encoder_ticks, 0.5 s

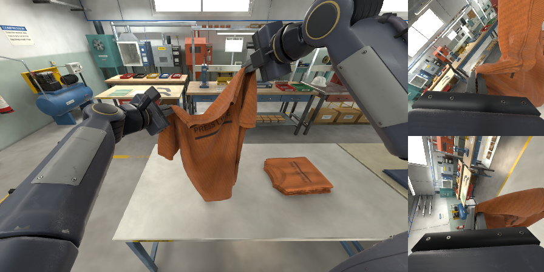R joints 12 11 61 57 -42 66 -92, 516 -128 1538, 84 32 -44, -33 -34 -88, 3. L joints -109 34 -119 101 75 41 -116, 502 113 1411, 88 -40 -25, -45 -55 -70, 3. Torso joints 579. Base. Head 0 35. Camera 60 -1 1610, 82 0 -58, 0 -100 0
2184,2175,2739,2695,1576,2803,1003,3,813,2433,689,3194,2901,2514,726,3,579,0,0,2048,2048,2447

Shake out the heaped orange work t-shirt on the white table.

2262,2126,2724,2752,1640,2760,1047,0,893,2419,693,3024,2710,2637,735,0,580,0,0,2048,2048,2447
